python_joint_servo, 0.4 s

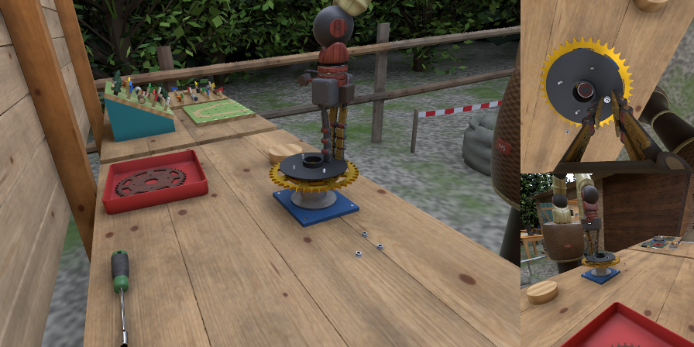R joints -9 29 37 77 0 37 -132, 642 99 126, 0 0 -100, -63 -78 0, 19. Torso joints 391. Base. Camera 715 882 435, 12 -90 -41, -99 -10 -8
arm.servo_j([-0.158, 0.507, 0.642, 1.345, 0.002, 0.638, -2.307])
arm.gripper.move(0.019)
torso.move(0.391)
base.move(0.000, 0.000, 0.000)

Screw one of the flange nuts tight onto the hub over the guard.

arm.servo_j([-0.158, 0.510, 0.640, 1.344, -0.003, 0.638, -2.945])
arm.gripper.move(0.000)
